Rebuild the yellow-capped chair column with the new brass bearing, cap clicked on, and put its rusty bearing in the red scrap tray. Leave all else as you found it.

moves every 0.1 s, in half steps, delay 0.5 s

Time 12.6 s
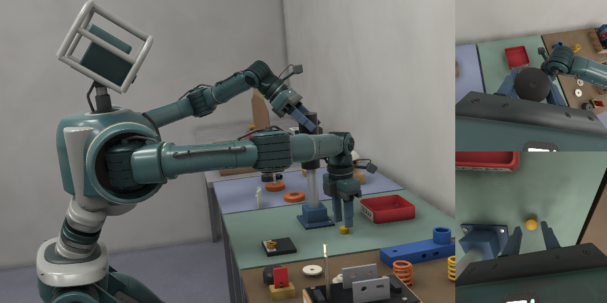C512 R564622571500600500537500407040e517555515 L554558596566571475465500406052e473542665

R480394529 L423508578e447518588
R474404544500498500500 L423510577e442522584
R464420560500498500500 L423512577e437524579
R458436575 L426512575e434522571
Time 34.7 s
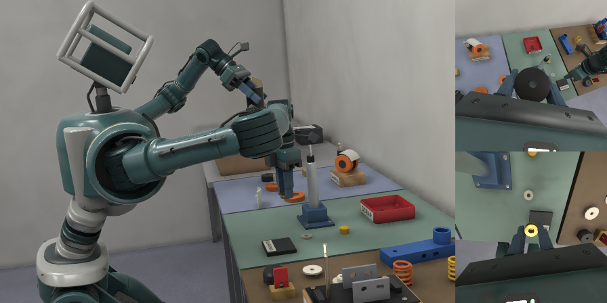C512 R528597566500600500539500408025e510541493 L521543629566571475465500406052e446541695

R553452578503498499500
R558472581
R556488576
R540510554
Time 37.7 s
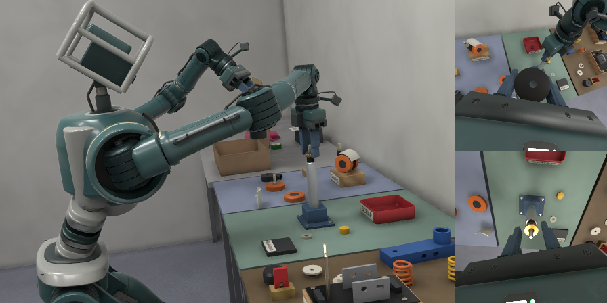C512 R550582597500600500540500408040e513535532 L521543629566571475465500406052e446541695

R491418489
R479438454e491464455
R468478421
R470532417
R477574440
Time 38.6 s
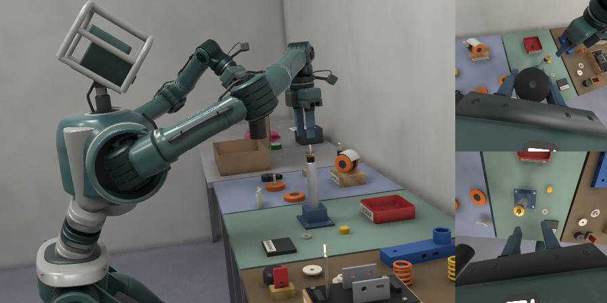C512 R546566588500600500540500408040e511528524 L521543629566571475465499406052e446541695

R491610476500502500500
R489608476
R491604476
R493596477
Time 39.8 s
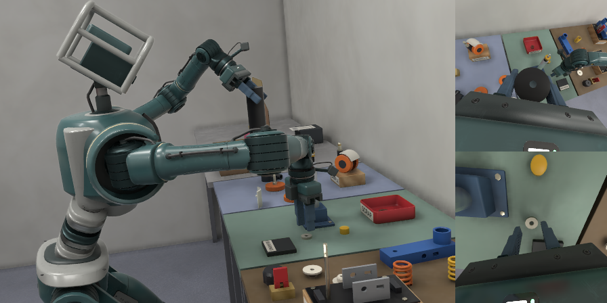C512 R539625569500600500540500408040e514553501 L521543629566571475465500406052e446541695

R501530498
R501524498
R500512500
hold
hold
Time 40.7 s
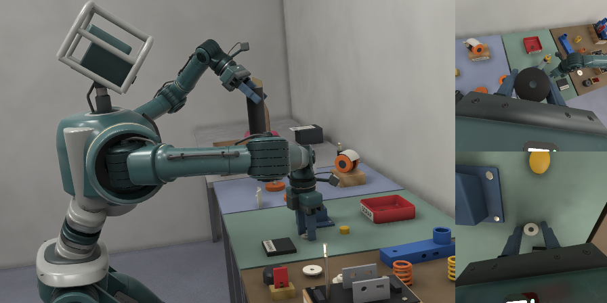C512 R539631569500600500540500408040e514556501 L521543629566571475465500406052e446541695

hold
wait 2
R500480500
R501458503e499472502
R503428509e499458504
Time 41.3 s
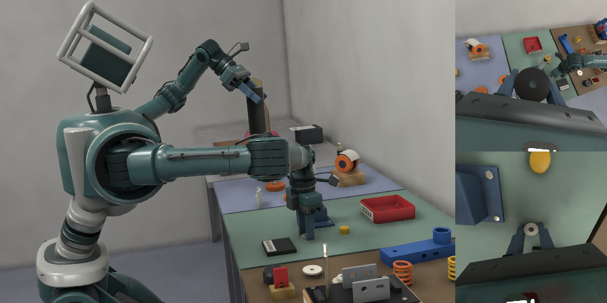C512 R539631569500600500540500408028e514556501 L521543629566571475465500406052e446541695

R505406518e500456513
R507392523
R509390526
R510390528
R510388528
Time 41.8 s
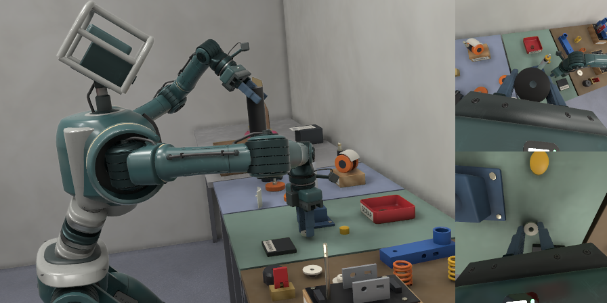C512 R539628569500600500540500408027e514554501 L521543629566571475465500406052e446541695

R508390528
R509390530
R513394538
R519404548500498500500e490452570
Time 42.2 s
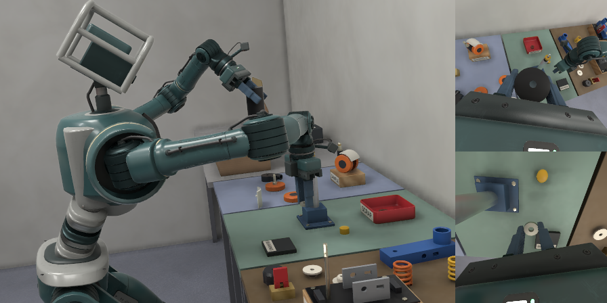C512 R541606574500600500539500408027e514545504 L521543629566571475465500406052e446541695

R523432566
R528462576
R523498560
R513520531
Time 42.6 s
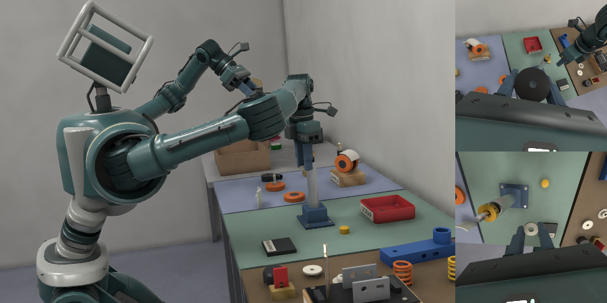C512 R543583580500600500539500408027e513536512 L521543629566571475465500406052e446541695

R506522508
hold
hold
hold
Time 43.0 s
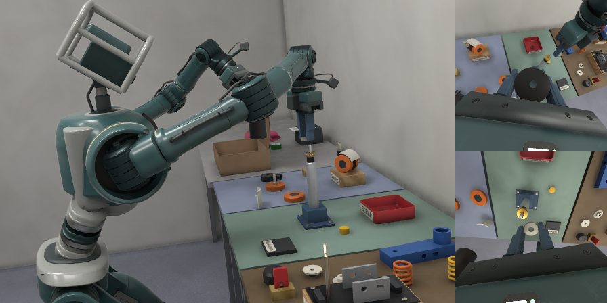C512 R548568593499600500540500408027e511529529 L521543629566571475465500406052e446541695

R498510499
R498520499
R498526499
R498526499
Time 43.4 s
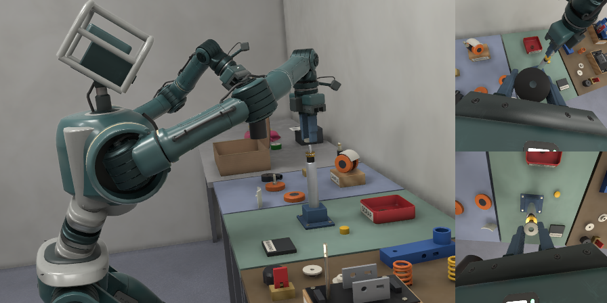C512 R550571597500600500540500408027e511530534 L521543629566571475465500406052e446541695

R498526499
R500524500
R500514500
hold
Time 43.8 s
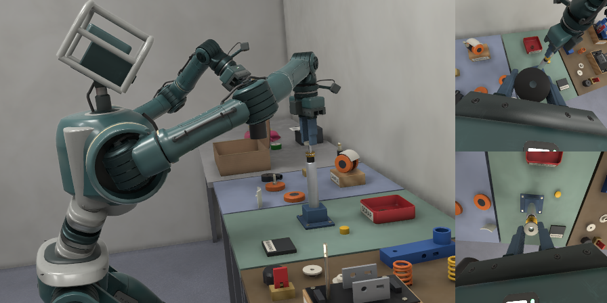C512 R550574597500600500540500408027e512531533 L521543629566571475465500406052e446541695

hold
hold
R498500499500500500513
hold
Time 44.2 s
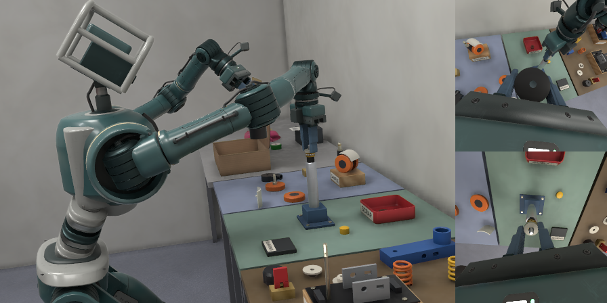C512 R550579597500600500540500408027e513534532 L521543629566571475465500406052e446541695

R500498500
hold
hold
hold
hold
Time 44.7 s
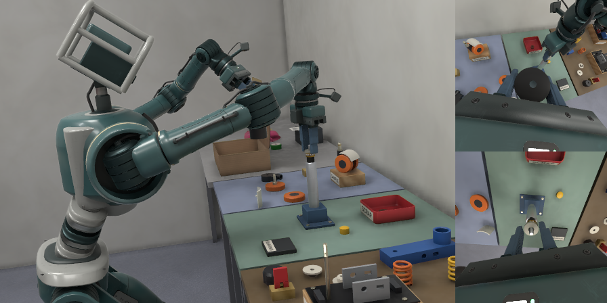C512 R550579597500600500540500408037e513534532 L521543629566571475465500406052e446541695

hold
R498480499
R499458496
R507438485
R516432469500502500500
R533450441
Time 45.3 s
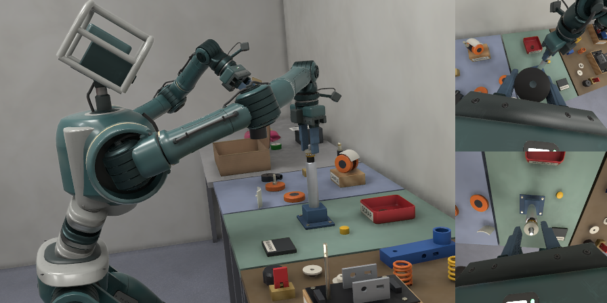C512 R550579597500600500540500408040e513534532 L521543629566571475465500406052e446541695

R547480416500502500500 L501494498
R554520408500502500500 L511494487
R546552420500502500500 L523492474
R531582449500502500500 L542492454
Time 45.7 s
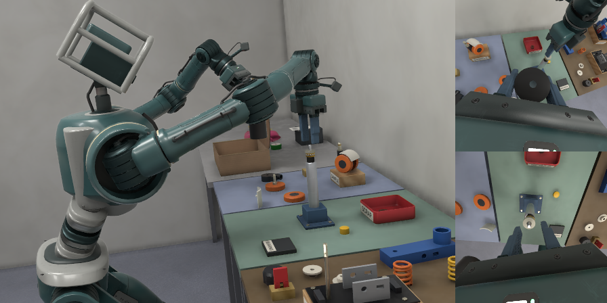C512 R551570595500600500540500408040e512531533 L521543629566571475465500406052e446541695

R517602472e511540464 L557490440
R508614488500502500500 L566488431
R505614491 L569486427
R502614492500502500500 L570486424
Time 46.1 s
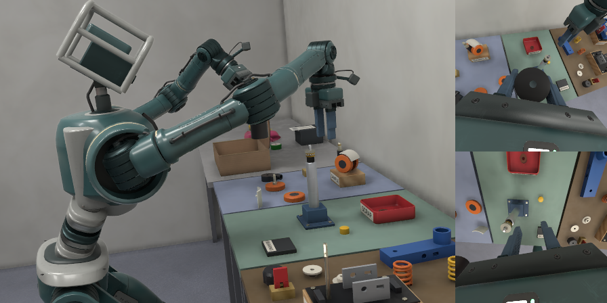C512 R560569579500600500538500408040e512530525 L523543628566571475465500406052e447541695

R504612493 L572488424e554476416
R504610493501502498500 L568488429e545478418
R504600495 L560492437e536484425
R502578494 L539502458e524496451
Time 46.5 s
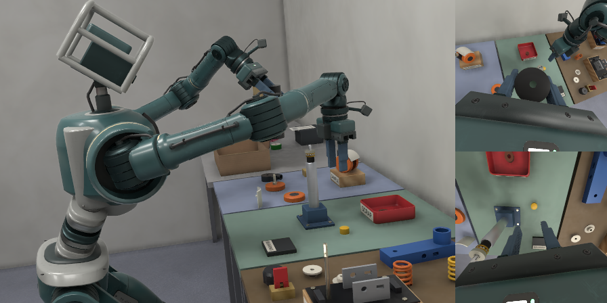C512 R563590573499600500537500407040e515538517 L535542616566571475465500406052e458538685

R501552496 L519514479e510504480
R500524500 L506512495
R500506500
R500498500
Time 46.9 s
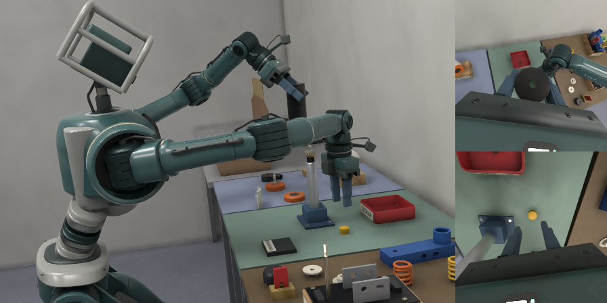C512 R564613571500600500536500407040e516549514 L550540601566571475465500406052e469534668

hold
hold
hold
hold
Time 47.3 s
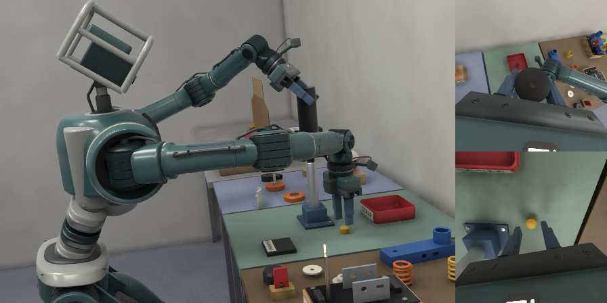C512 R564623571500600500536500407040e517555514 L555543596566571475465500406052e473534662

L497492501
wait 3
R500516500 L496512501
R500532500 L496530501
R500538500 L495546503
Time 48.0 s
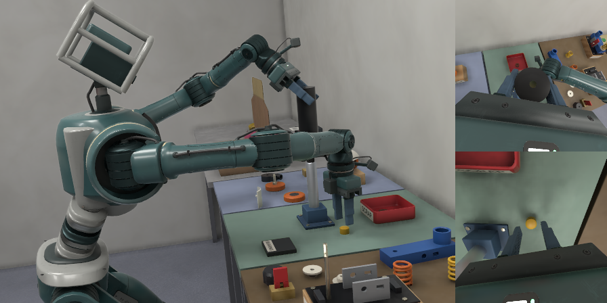C512 R565623571500600500536500407040e517555514 L554543596566571475465500406052e473534662

R500530500 L495550503
R498518499 L494560500
L498570499
L497582501e499538516
L496584501e500538513
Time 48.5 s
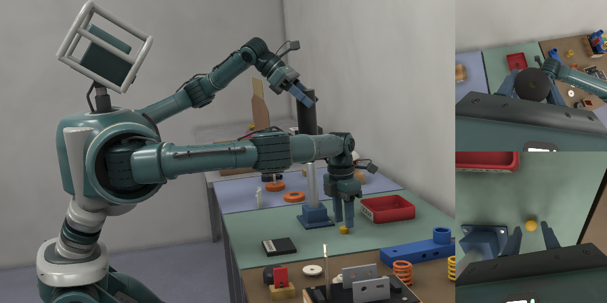C512 R565626571500600500536500407040e517557515 L554546596566570475465500406052e473536663

R500498500 L496582501e498540514
L498572499e500538508
L498552499e498524506
L496530501
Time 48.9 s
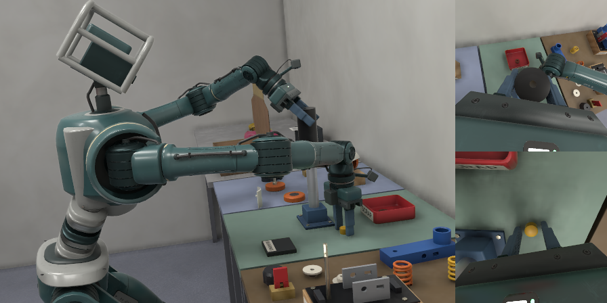C512 R564630571500600500536500407040e517559515 L554560596567570475465500406052e473544666

L496516501
L496514501
L496516501501500503500
L496520501
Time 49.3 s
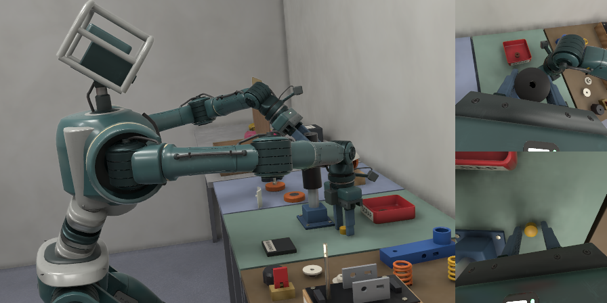C512 R565630571500600500536500407040e517559515 L554578596567570475465500406052e473552669

L496508501
hold
hold
R500500500500502500460 L496500501500500500518
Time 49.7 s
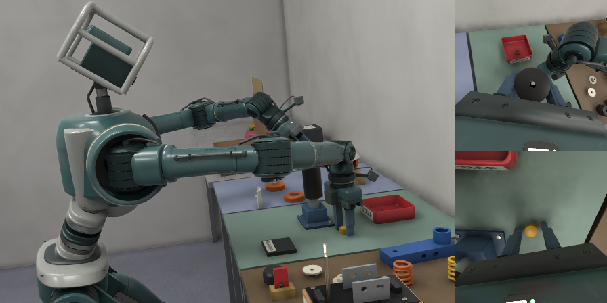C512 R565630571500600500536500407040e517559515 L554583596567570475465500406052e473555669

hold
R498498499500500500500
L499502502
R500500500
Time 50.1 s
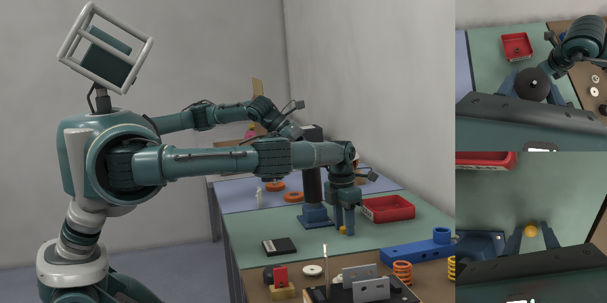C512 R565630571500600500536500407040e517559515 L554586596566571475465500406052e473556669

hold
hold
hold
hold
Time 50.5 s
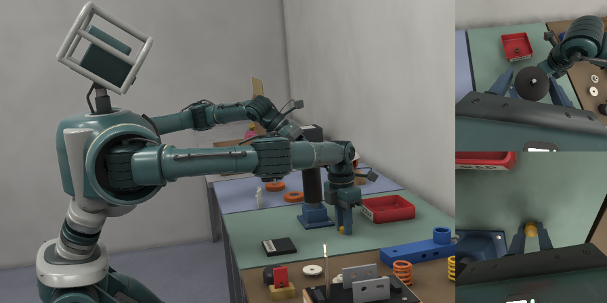C512 R564630571500600500536500407024e517559515 L553585596566571475465500406070e473556670

hold
L501502498
hold
L502502501
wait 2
R500482500 L486488504
R500462500 L472472510
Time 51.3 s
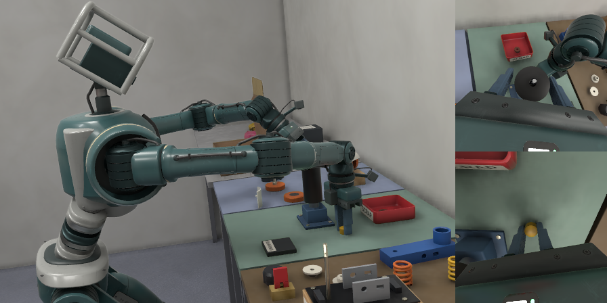C512 R564630571500600500536500407024e517559515 L553586596566571475465500406070e473556669

R500432500 L452450519
R498414499e499454496 L438438529
R500398500500498500500e497446497 L431440547
R500394500e496446501 L431450566
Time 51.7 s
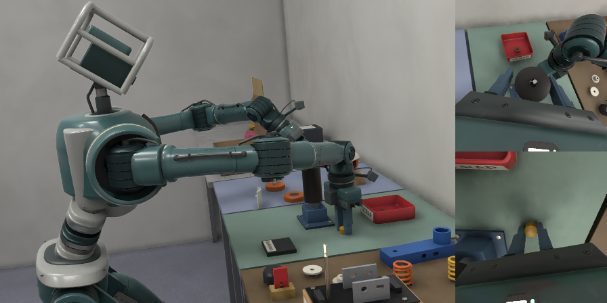C512 R564630571500600500536500407024e517559515 L554586596566571475465500406070e473556669

R498394499499498502500 L432464581
R497394501 L437468587
R496394507500498500500 L439472586
R491396516 L446474579
